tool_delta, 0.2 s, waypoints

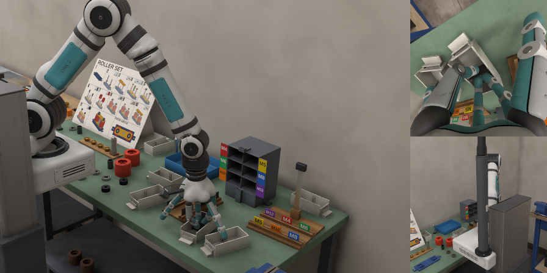R 18 816 1311, 9 100 1, 52 -6 85, 10, tips 0 -12 146, 104 -34 136, 8 11 147, -8 11 147, -103 -33 137. Base. Camera 852, 2 38 92, 100 -4 0

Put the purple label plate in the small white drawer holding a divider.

R500500494500500500501t500500500i508498494m500500500r500500500l491497493
